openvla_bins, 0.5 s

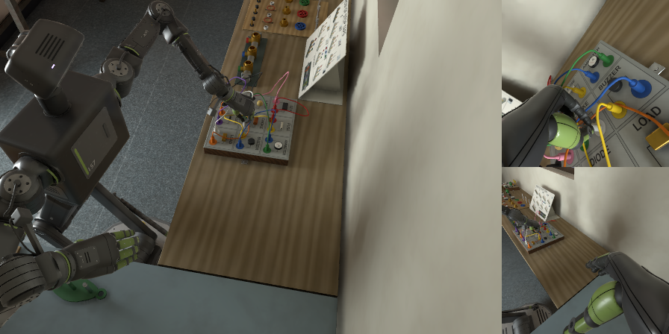R -312 165 852, -18 13 98, 94 -27 21, 96, tips 15 -12 123, 21 106 124, 4 106 125, -13 107 122, -28 104 102. L -24 -184 1575, 5 39 92, -97 -22 14, 0, tips 14 -39 123, 16 -54 124, 6 -44 68, -10 -40 60, -21 -39 55. Base. Camera 1247, 2 -59 -81

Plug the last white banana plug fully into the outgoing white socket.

127 128 128 128 128 128 255 128 128 128 128 128 128 128 128 128 128 128 128 128 128 128 127 130 131 128 128 128 0 129 126 126 129 131 127 128 127 125 128 127 127 127 126 126 128 128 128
